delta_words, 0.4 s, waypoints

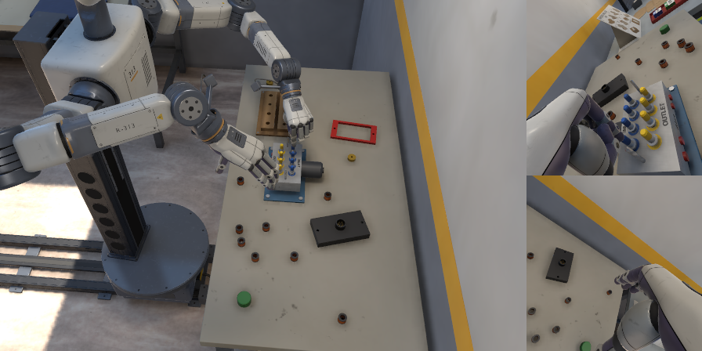R -35 771 641, 0 100 0, 99 0 -17, 96, tips 15 -12 123, 21 106 124, 4 106 125, -13 107 122, -28 104 102. L 98 1045 989, 8 96 -26, -25 27 93, 0, tips 21 -44 80, 18 -47 124, 6 -44 74, -10 -40 66, -22 -39 59. Base. Camera 1144, 0 77 63, 100 0 0

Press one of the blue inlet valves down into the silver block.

R right 2 down 1 tipaway 0 L down 21 away 3 tipaway 1 tipleft 1t500500500i500503499m500500501r500501501l500500500 B500500500
